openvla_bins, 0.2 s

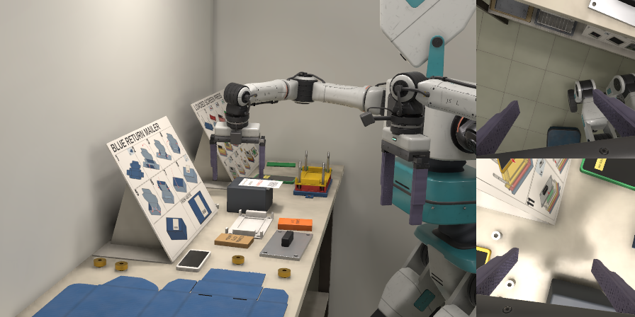R 0 53 2005, 1 91 42, 99 4 -12, 128. L 344 107 1413, -2 97 22, -22 -22 95, 128. Base. Camera 561, 1 -97 -22

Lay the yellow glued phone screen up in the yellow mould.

110 130 121 132 74 116 254 128 128 128 128 128 128 255 128 128 128
